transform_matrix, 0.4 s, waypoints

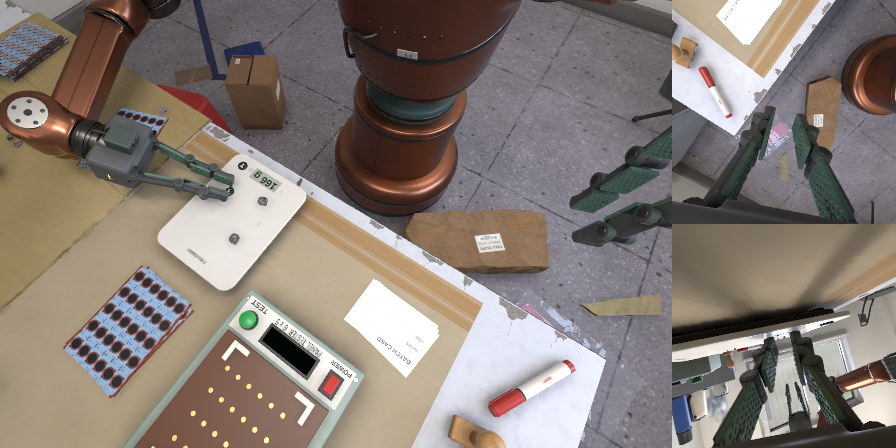R 714 -50 780, -37 84 -39, -92 -40 0, 20. L 574 419 966, 0 -5 -100, -92 -38 2, 26. Camera 830 291 1247, -33 -25 -91, -57 82 -2
right matrix: 0.156 -0.916 -0.370 0.714 -0.358 -0.402 0.843 -0.050 -0.921 0.001 -0.391 0.780; gripper: 0.020
left matrix: 0.384 -0.923 -0.002 0.574 -0.922 -0.383 -0.052 0.419 0.047 0.022 -0.999 0.966; gripper: 0.026

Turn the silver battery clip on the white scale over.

right matrix: 0.161 -0.916 -0.369 0.715 -0.364 -0.402 0.840 -0.050 -0.917 -0.001 -0.398 0.786; gripper: 0.015
left matrix: 0.384 -0.923 -0.002 0.575 -0.922 -0.383 -0.052 0.419 0.048 0.022 -0.999 0.966
